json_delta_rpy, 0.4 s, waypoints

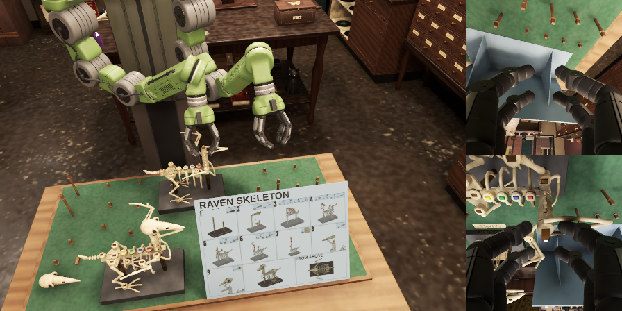R 440 179 242, 37 0 -93, -1 100 -1, 29, tips 19 -21 146, 18 24 147, -18 20 146, -18 -20 147. L 483 401 283, 46 12 -88, -26 97 0, 24, tips 18 20 146, 18 -20 147, -18 -20 146, -18 20 147. Base. Camera 1260 201 979, -73 6 -69, 13 99 -4

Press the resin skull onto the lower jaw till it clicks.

{"right": {"position": {"x": 7.1, "y": -14.4, "z": 37.1}, "rotation": {"roll": 0.0, "pitch": 0.1, "yaw": -1.5}, "thumb": {"thumb_x": 0.0, "thumb_y": -2.4, "thumb_z": 0.7}, "index": {"index_x": 0.0, "index_y": -0.7, "index_z": -0.3}, "middle": {"middle_x": 0.0, "middle_y": 3.5, "middle_z": 0.2}, "ring": {"ring_x": 0.0, "ring_y": -3.6, "ring_z": 0.2}}, "left": {"position": {"x": 0.0, "y": -0.1, "z": 0.0}, "index": {"index_x": 0.0, "index_y": -0.1, "index_z": -0.3}, "middle": {"middle_x": 0.0, "middle_y": 0.1, "middle_z": 0.1}, "ring": {"ring_x": 0.0, "ring_y": 0.5, "ring_z": 0.1}}, "base": {"forward": 0.1, "left": 0.1, "turn_left": 0.0}}
